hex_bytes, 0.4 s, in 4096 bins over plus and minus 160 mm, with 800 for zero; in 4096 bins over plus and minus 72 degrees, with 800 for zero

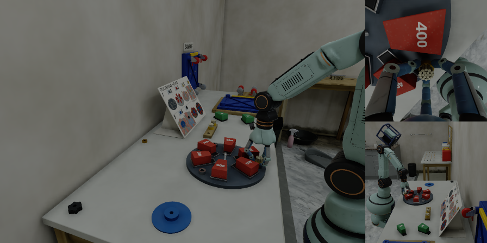R 307 456 733, 0 100 0, 94 0 -35, 26, tips 0 -21 146, 18 10 146, -19 11 146. Base. Camera 499, 0 36 93, 100 0 0

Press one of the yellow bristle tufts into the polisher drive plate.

800800800800800800AAF80077280688984C80A76F844806800800800
